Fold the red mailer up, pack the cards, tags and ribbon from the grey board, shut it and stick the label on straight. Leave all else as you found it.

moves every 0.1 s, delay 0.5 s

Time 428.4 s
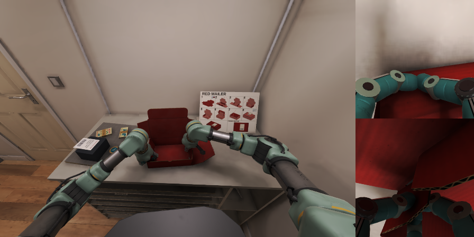C538 R515646370492592539402500479000t500492644i503506644m494503645e583590317 L457647348499596526444477580011t500508643i506500641m477486645e409614288

hold
hold
Lm536522471
hold
hold
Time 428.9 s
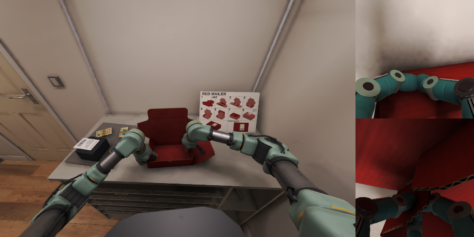C538 R515646370492592539402500479000t500492644i503506644m494503645e583590317 L457648348506596527442481579010t500508643i506500640m478486645e407615286

L501499501500500497500
L501499501501500494500
L501499500501500492500
L500499500501500490500
L501499500501500490500t500474482m531521474
L501498500501500490500
L501498500t500474481
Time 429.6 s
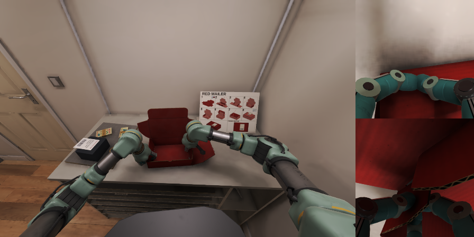C538 R515646370492592539402500479000t500492644i503506644m494503645e583590317 L457647348509596528442483580010t500508643i506500641m479486645e406616285

L501498500500501495500i469514472m532521473
Lt500473481m532522472
hold
L502498500i469515472
Lt500473480
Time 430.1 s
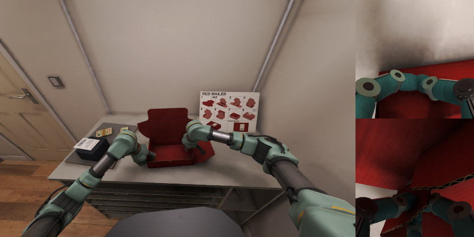C538 R515646370492592539402500479000t500492644i503506644m494503645e583590317 L457648348519594529440488579006t500507643i506500641m483488645e404618281

Lm532522471
Li468515471
L502498500500500497500
L502498500500500494500
L502498500500500492500
L501498500501501490500
L501498500501501491500e500507491
hold
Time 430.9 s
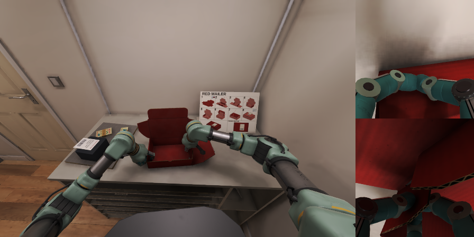C538 R515646370492592539402500479000t500492644i503506644m494503645e583590317 L457648348522593529440490579006t500507643i506500641m483487645e404618280

hold
Lm533523470
hold
hold
L503498500500498502500
